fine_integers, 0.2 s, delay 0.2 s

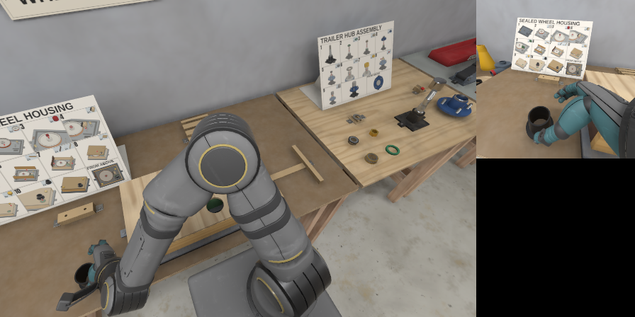R 282 386 892, 10 64 -76, 99 -17 -1, 71, tips 13 -2 104, 18 82 105, 3 82 105. Base. Camera 9 128 1484, 57 -26 -78, -41 -91 0
28158,38635,89184,-19761,-16679,-7251,7145,1298,-247,10393,1794,8162,10525,326,8153,10503,0,0,0

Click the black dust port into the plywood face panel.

28251,39819,87619,-22426,-12772,-9478,7178,1272,-250,10384,1798,8118,10516,331,8135,10501,-13,5,3
